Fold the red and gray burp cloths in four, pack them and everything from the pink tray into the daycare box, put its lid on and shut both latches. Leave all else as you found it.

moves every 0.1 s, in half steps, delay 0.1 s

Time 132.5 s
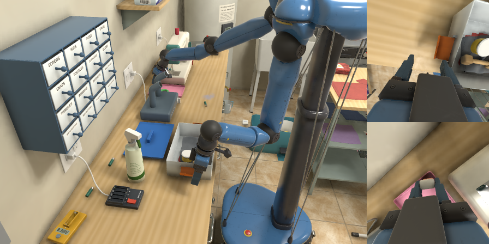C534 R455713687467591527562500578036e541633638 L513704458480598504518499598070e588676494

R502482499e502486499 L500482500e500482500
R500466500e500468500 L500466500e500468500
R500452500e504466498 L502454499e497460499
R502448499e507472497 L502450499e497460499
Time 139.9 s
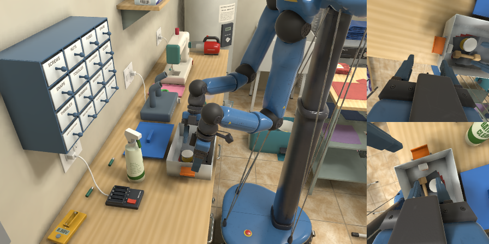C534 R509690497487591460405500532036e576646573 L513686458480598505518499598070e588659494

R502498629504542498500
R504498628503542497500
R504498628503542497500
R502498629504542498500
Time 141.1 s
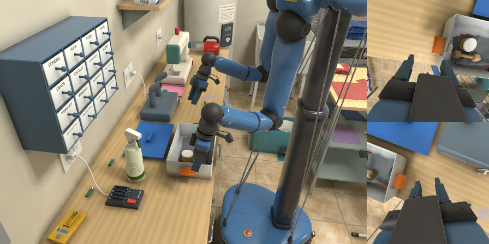C534 R511688579465593486464500593036e607659603 L513686458480598504518499598070e588659494

R509504628502528504500
R509506628502528504500
R507504629501528502500
R507504629501528502500
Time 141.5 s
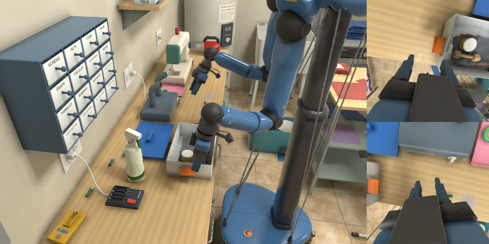C534 R513689610460592494486500599036e612659603 L513686458480598504518499598070e588659494

R505506630501528502500
R501508630503528501500
R480510624503526501500
R455512616501524502500
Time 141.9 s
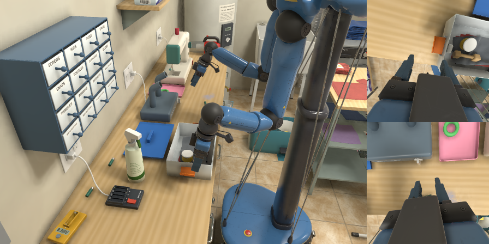C534 R514690639459591503507500600036e608659605 L513686458480598504518499598070e588659494

R426516598501516502500
R406520577
R394520560
R391520550
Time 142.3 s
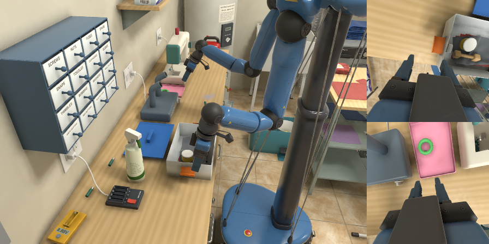C534 R502693658458591507518500598036e591656615 L513686458480598504518499598070e588659494

R408516538
R433510527
R465504514
R489500505
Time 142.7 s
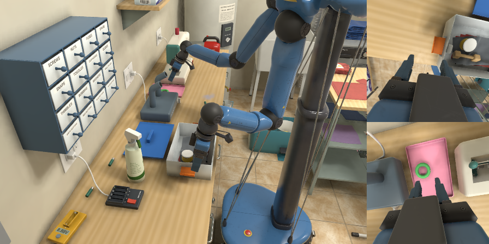C534 R479698669459591508518500598036e573648625 L513686458480598504518499598070e588659494

hold
hold
R492524502
R484550503
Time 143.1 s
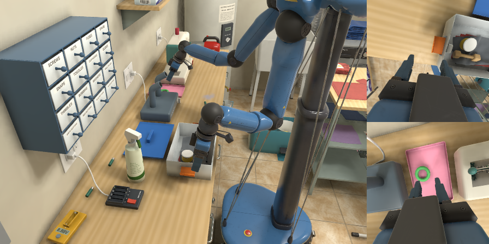C534 R478697670458591508518500598036e572647625 L513686458480598504518499598070e588659494

R478566504
R474572505
R478558504
R486538502
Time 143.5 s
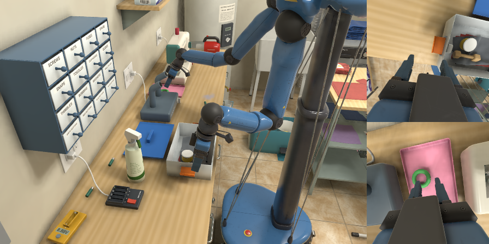C534 R473711670459591508518500598036e566644628 L513686458480598504518499598070e588659494

R492524502
R494514501
R496506500
hold
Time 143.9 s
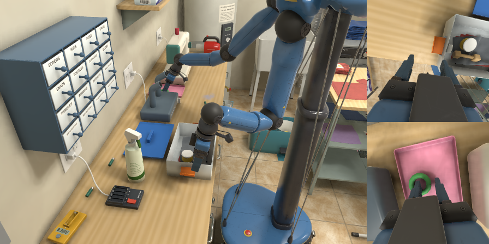C534 R471718671458591508518500598036e562640630 L513686458480598504518499598070e588659494

hold
R502500499500500500464
hold
R500500500
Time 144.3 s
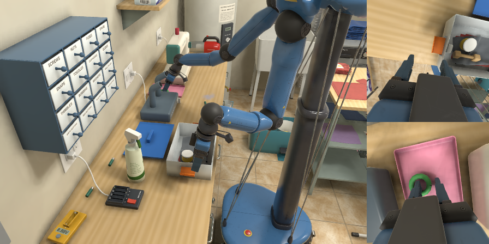C534 R470718671458591508518500598036e562640630 L513686458480598504518499598070e588659494

hold
hold
hold
hold
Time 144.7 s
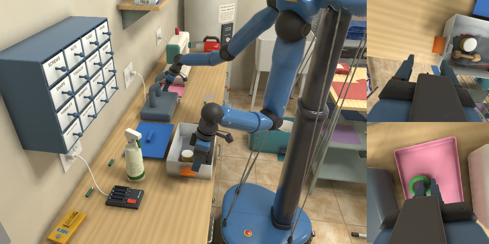C534 R470718671458590508518500598016e561640630 L513686458480598504518499598070e588659494

hold
R503474492
R508446483
R520424476
R538416469
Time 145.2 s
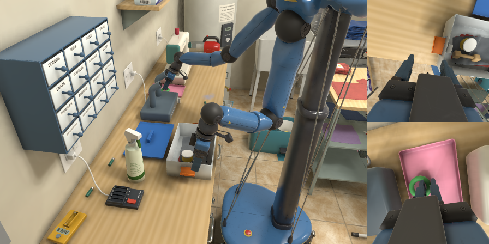C534 R471712669458591508518500598016e565643628 L513686458480598504518499598070e588659494

R566432467
R589454468
R598472470
R600480469497496499500
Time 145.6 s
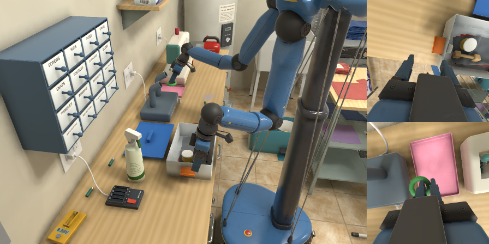C534 R485698662458590508518499598015e580652620 L513686458480598504518499598070e588659494

R591486469499478498500
R582490468499458498500
R577494466500448500500
R572496465500446500500
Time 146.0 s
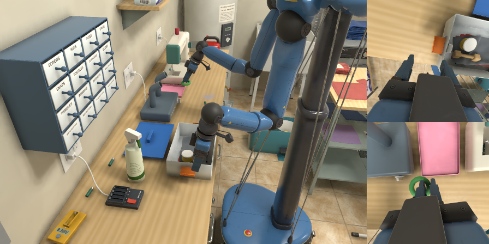C534 R505694655458591501502500600015e596657613 L513686458480598504518499598070e588659494

R559498470500454500500
R544498480499466498500
R522498490499482498500
hold
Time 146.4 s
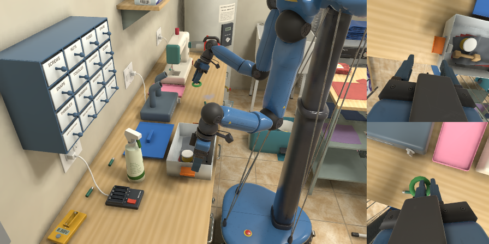C534 R518694649460591487468500595015e603658609 L513686458480598504518499598070e588659494

R500500500
hold
hold
B500505500
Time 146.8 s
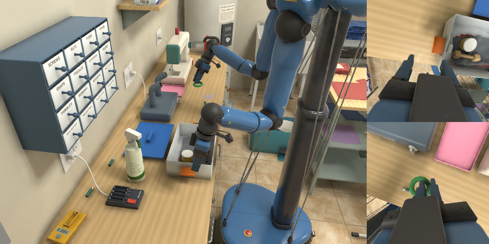C534 R519694648461591486466500594015e604658609 L513686458480598504518499598070e588659494

B500514500
B500524499
L498504492500500500500 B501533499
L498504490 B501541499
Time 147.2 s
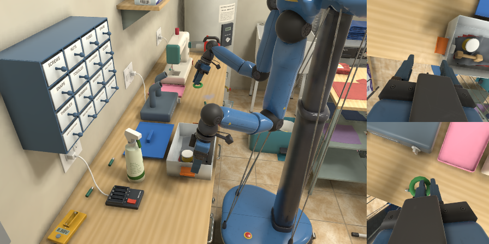C534 R518694644460591485466501594015e603658603 L512686454480598504518500598070e587659489

B501547499
B500551499
B500553498
B501552498
